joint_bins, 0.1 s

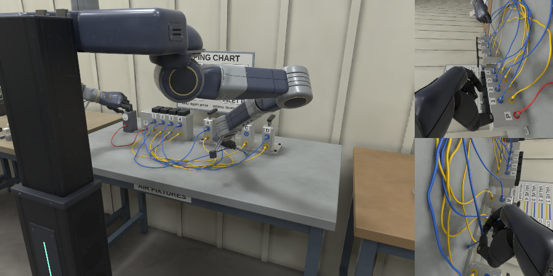R joints 48 81 -127 98 -14 -31 44, 565 -174 921, 70 -30 -64, 39 92 0, 0, tips 18 38 106, 20 52 109, 7 45 63, -10 43 56, -22 42 51. L joints 75 84 -110 72 -11 46 27, 571 353 1012, 77 -13 -63, 0 98 -21, 12, tips 17 -28 107, 18 -66 108, 6 -44 74, -10 -40 66, -22 -39 59. Torso joints 647. Base. Camera -538 -563 1366, 86 39 -33, 41 -91 0

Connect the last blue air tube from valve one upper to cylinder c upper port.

129 136 130 134 136 126 127 0 128 128 128 128 128 128 128 128 128 128 128 128 128 128 128 128 128 128 128 128 128 128 32 128 128 128 128 128 128 128 128 128 128 128 128 128 128 128 128 128 128 128
